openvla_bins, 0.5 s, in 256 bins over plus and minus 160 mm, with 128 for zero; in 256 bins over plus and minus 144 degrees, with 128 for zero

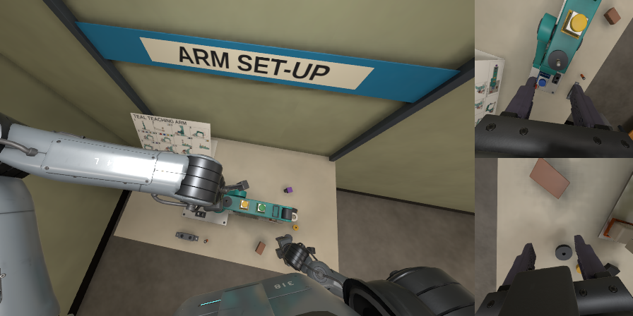R 211 425 759, 0 36 93, -26 -90 35, 64. L -69 141 557, 0 36 93, 2 93 -36, 55. Base. Camera 1704, 0 -36 -93

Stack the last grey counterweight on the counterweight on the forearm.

169 123 169 128 127 125 174 63 111 107 128 117 101 150 128 128 128
